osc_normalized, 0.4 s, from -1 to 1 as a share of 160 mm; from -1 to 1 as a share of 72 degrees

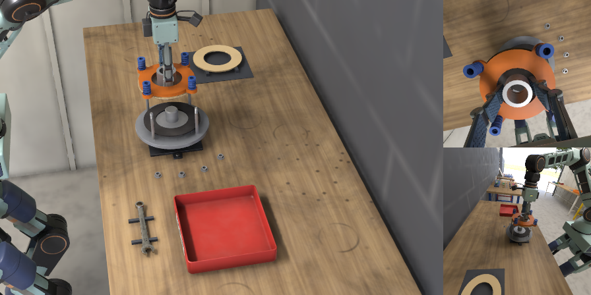R 522 25 184, 0 1 -100, 1 -100 -1, 64. Base. Camera 363 -1563 1231, 14 76 -63, 98 -19 -1

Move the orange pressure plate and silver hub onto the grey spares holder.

[-0.098, 0.459, 0.004, 0.000, 0.000, 0.000, -0.29, 0.000, 0.000, 0.000]
